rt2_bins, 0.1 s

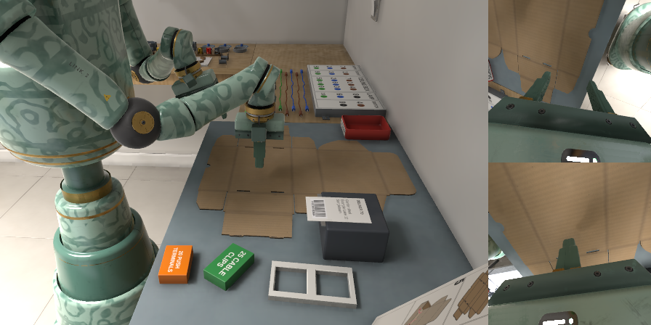R 456 6 52, -1 0 -100, 100 0 -1, 0. L 312 148 103, 34 0 -94, -94 -1 -34, 70. Base. Camera 506 -801 518, -9 86 -50, 100 10 -2

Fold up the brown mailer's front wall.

0 131 129 119 128 128 128 255 125 128 124 128 128 128 93 128 128 128
